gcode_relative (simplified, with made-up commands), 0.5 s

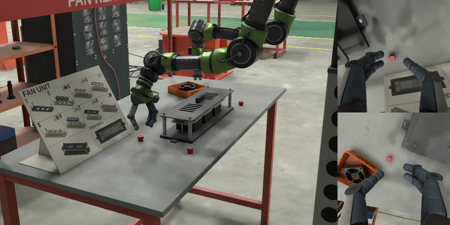R 577 -244 139, -1 1 -100, -41 91 1, 42, tips 0 -30 145, 12 29 146, -12 29 147. L 556 301 75, -1 0 -100, 36 93 0, 42, tips 0 30 145, 12 -29 147, -12 -29 147. Base. Camera -261 1616 647, 45 -83 -32, -88 -47 -1

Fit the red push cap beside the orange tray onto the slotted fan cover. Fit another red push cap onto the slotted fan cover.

T1 G91 G1 X2.4 Y-5.3 Z-66.4 A-0.2 B0.0 C-1.2 S42.0
T2 G91 G1 X13.4 Y-6.6 Z-15.3 A-0.3 B-0.1 C0.6 S41.3
